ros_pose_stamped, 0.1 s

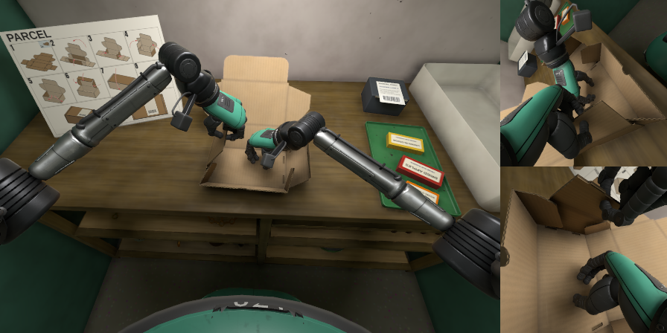R 494 -1 18, 1 0 -100, 63 78 1, 24, tips 14 27 125, 24 66 126, 6 66 126, -10 40 66, -22 39 59. L 488 92 123, 18 25 -95, -6 97 24, 0, tips 17 -35 106, 19 -49 108, 7 -45 62, -10 -43 56, -22 -42 50. Base. Head 3 50. Camera 105 3 541, 58 4 -81, 6 -100 0
right_pose: {position: {x: 0.4942, y: -0.0014, z: 0.0182}, orientation: {x: 0.332, y: 0.943, z: 0.002, w: 0.002}}
right_gripper: {position: 0.0245}
right_thumb: {thumb_x: 0.0143, thumb_y: 0.0270, thumb_z: 0.1249}
right_index: {index_x: 0.0237, index_y: 0.0664, index_z: 0.1255}
right_middle: {middle_x: 0.0064, middle_y: 0.0664, middle_z: 0.1256}
right_ring: {ring_x: -0.0099, ring_y: 0.0402, ring_z: 0.0661}
right_little: {little_x: -0.0216, little_y: 0.0391, little_z: 0.0595}
left_pose: {position: {x: 0.4876, y: 0.0915, z: 0.1233}, orientation: {x: -0.018, y: 0.988, z: 0.124, w: 0.092}}
left_gripper: {position: 0.0000}
left_thumb: {thumb_x: 0.0168, thumb_y: -0.0346, thumb_z: 0.1060}
left_index: {index_x: 0.0194, index_y: -0.0494, index_z: 0.1078}
left_middle: {middle_x: 0.0065, middle_y: -0.0448, middle_z: 0.0625}
left_ring: {ring_x: -0.0101, ring_y: -0.0425, ring_z: 0.0557}
left_little: {little_x: -0.0219, little_y: -0.0416, little_z: 0.0505}
base: {forward: 0.0000, left: 0.0000, turn_left: 0.000}
head: {pan: 0.056, tilt: 0.879}

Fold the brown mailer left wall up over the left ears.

right_pose: {position: {x: 0.4931, y: -0.0025, z: 0.0072}, orientation: {x: 0.332, y: 0.943, z: 0.002, w: 0.001}}
right_gripper: {position: 0.0279}
right_thumb: {thumb_x: 0.0156, thumb_y: 0.0239, thumb_z: 0.1259}
right_index: {index_x: 0.0241, index_y: 0.0668, index_z: 0.1255}
right_middle: {middle_x: 0.0064, middle_y: 0.0662, middle_z: 0.1255}
right_ring: {ring_x: -0.0099, ring_y: 0.0403, ring_z: 0.0662}
right_little: {little_x: -0.0214, little_y: 0.0391, little_z: 0.0594}
left_pose: {position: {x: 0.4910, y: 0.1384, z: 0.1259}, orientation: {x: -0.013, y: 0.993, z: 0.080, w: 0.091}}
left_gripper: {position: 0.0003}
left_thumb: {thumb_x: 0.0186, thumb_y: -0.0436, thumb_z: 0.1008}
left_index: {index_x: 0.0231, index_y: -0.0360, index_z: 0.0961}
left_middle: {middle_x: 0.0065, middle_y: -0.0449, middle_z: 0.0625}
left_ring: {ring_x: -0.0106, ring_y: -0.0421, ring_z: 0.0562}
left_little: {little_x: -0.0212, little_y: -0.0408, little_z: 0.0510}
base: {forward: 0.0000, left: -0.0001, turn_left: 0.000}
